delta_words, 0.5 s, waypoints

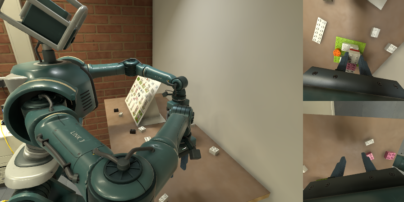R 89 436 425, 0 100 0, -83 0 -55, 48. L 133 431 738, 0 100 0, 83 0 56, 30. Base. Camera 1287, 0 39 92, 100 0 0

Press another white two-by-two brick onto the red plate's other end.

L left 1 down 4 near 1 tipaway 0 close 10 B500500500
